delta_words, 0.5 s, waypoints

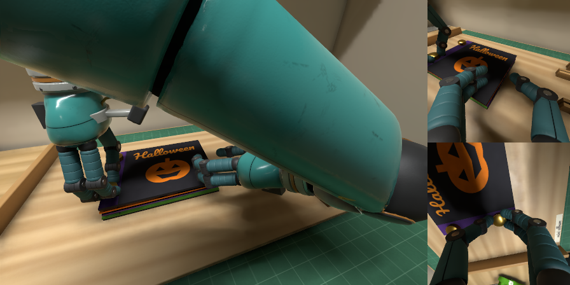R -166 195 207, 1 100 -2, 13 -2 -99, 13, tips 0 -17 144, 12 11 146, -12 15 146. L -2 191 271, -67 36 65, 70 2 71, 38, tips 0 28 146, 12 -27 147, -12 -27 147. Base. Head -19 30. Camera 246, 0 50 87, 100 0 0

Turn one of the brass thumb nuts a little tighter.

R left 1 cw 12 close 13t500512495i500491497m500488496 L right 1 down 4 tipright 1 close 2t500500500i500500500m500504499 B500500500
